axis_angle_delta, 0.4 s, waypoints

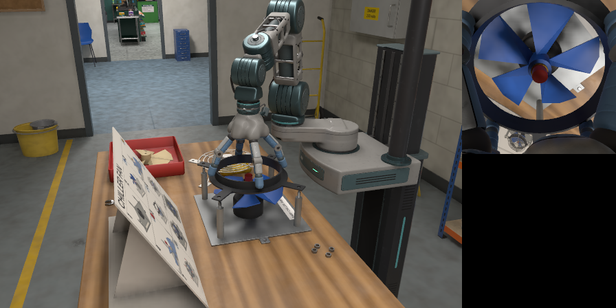R 430 196 140, 0 0 -100, 1 100 0, 160, tips 0 -100 153, 101 0 153, 0 102 153, -101 0 153. Base. Camera 723 1159 597, -23 -90 -38, -97 25 -1

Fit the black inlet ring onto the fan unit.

position: -0.2 0.0 -0.6; rotation: -0.13 -0.11 0.99 0.6; thumb: 0.0 1.7 0.6; index: -2.4 0.2 0.8; middle: 0.0 -2.6 0.9; ring: 2.3 0.2 0.8
base: 0.0 0.0 0.1
